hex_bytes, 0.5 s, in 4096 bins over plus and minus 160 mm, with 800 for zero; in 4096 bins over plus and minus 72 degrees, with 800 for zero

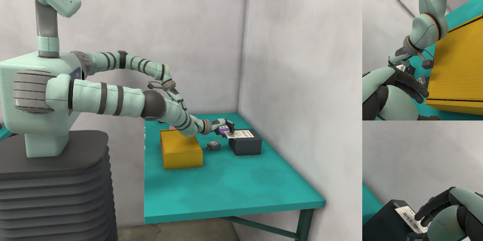R 203 460 1047, 62 75 23, 70 -67 26, 20, tips 13 23 104, 18 56 106, 3 56 105. L -23 400 1143, 0 100 0, -78 0 62, 31, tips 12 -18 104, 17 -61 105, 4 -61 105. Base. Camera 541, 0 36 93, 100 0 0

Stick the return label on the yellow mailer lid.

80280C809800800800F908018578018007AB8038007A98028008008008008008009C4800800800800800800800800800800800800
